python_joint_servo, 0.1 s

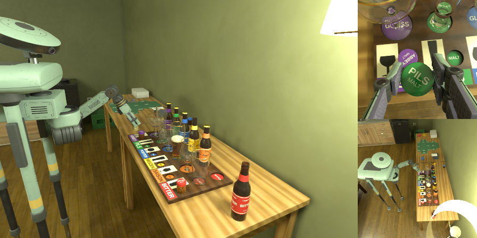R joints -109 73 59 128 95 94 -15, 565 301 145, 53 3 -85, 5 -100 0, 39. Torso joints 595. Base. Camera 446 -971 602, 29 90 -33, 95 -30 2
arm.servo_j([-1.897, 1.271, 1.027, 2.232, 1.658, 1.642, -0.262])
arm.gripper.move(0.039)
torso.move(0.595)
base.move(0.000, 0.000, 0.000)

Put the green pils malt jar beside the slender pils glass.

arm.servo_j([-1.823, 1.261, 1.077, 2.272, 1.688, 1.613, -0.310])
arm.gripper.move(0.028)
